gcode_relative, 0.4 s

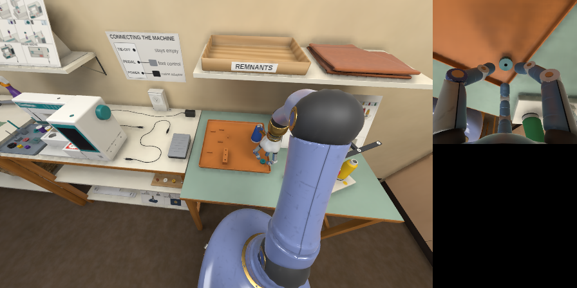R 467 -30 854, -1 0 -100, 2 -100 0, 38, tips 0 -27 146, 23 13 146, -23 14 146. Base. Camera 16 160 1469, 64 7 -77, 11 -99 0

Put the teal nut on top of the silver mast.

G91 G1 X3.3 Y-0.5 Z-28.4 A0.0 B0.0 C0.0 S35.5
M100 (thumb) 0.0 -2.1 1.0
M100 (index) 3.7 2.6 1.2
M100 (middle) -3.5 1.5 1.2
